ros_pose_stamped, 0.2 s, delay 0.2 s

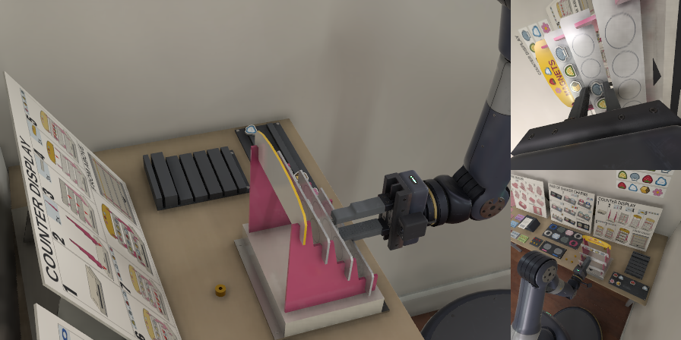R 568 62 112, 99 13 -4, -4 0 -100, 28. Base. Camera 827 705 788, -15 -75 -65, -98 18 3
pose: {position: {x: 0.5680, y: 0.0621, z: 0.1124}, orientation: {x: -0.542, y: 0.478, z: -0.456, w: 0.519}}
gripper: {position: 0.0284}
base: {forward: 0.0000, left: 0.0000, turn_left: 0.000}

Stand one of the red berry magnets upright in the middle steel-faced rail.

pose: {position: {x: 0.5704, y: 0.0625, z: 0.1124}, orientation: {x: -0.543, y: 0.478, z: -0.456, w: 0.518}}
gripper: {position: 0.0373}
